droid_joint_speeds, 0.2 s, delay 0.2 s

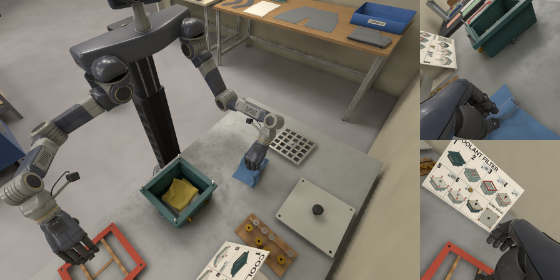R joints 96 78 -69 73 91 -68 -28, 430 -599 240, 9 0 -100, 100 1 9, 55, tips 15 12 124, 21 82 125, 4 82 125, -13 82 121, -28 84 109. L joints -2 47 -7 52 42 -92 -79, 564 52 53, 0 0 -100, 0 100 0, 0, tips 16 -37 125, 24 -52 126, 4 -52 126, -13 -48 121, -28 -49 109. Torso joints 646. Base. Camera 850 -464 916, -47 44 -76, 73 68 -5

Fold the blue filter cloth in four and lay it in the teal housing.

[0.00, 0.00, 0.00, 0.00, 0.00, 0.00, 0.00, 0.43, 0.000, 0.000, 0.000, 0.000, 0.000, 0.000, 0.000, 0.000, 0.000, 0.000, 0.000, 0.000, 0.000, 0.000, 0.000, 0.00, 0.10, 0.01, 0.17, 0.02, -0.21, 0.17, 1.00, 0.000, 0.000, 0.000, 0.000, 0.000, 0.000, 0.000, 0.000, 0.000, 0.000, 0.000, 0.000, 0.000, 0.000, 0.000, 0.000, 0.000, 0.000, 0.00]
